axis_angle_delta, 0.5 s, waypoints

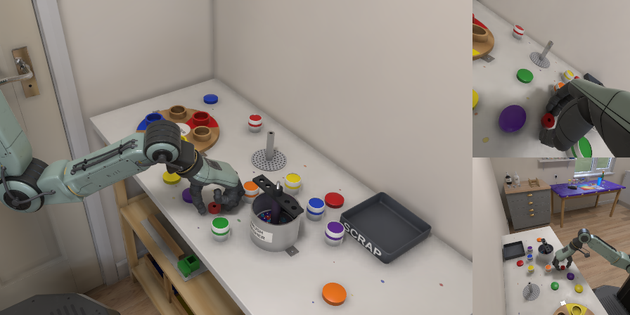R 501 -236 21, -3 0 -100, 98 -17 -3, 42, tips 20 24 148, 31 86 150, 8 85 150, -14 50 72. Base. Camera 78 -927 796, 45 65 -61, 83 -56 2

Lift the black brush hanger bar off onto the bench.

position: 0.0 -0.1 2.3; rotation: 0.00 0.01 -1.00 0.3; gripper: 4.5; thumb: 0.0 0.0 0.0; index: 0.0 0.1 0.0; middle: 0.0 0.3 0.0; ring: 0.0 -0.1 0.7
base: 0.0 0.0 0.0
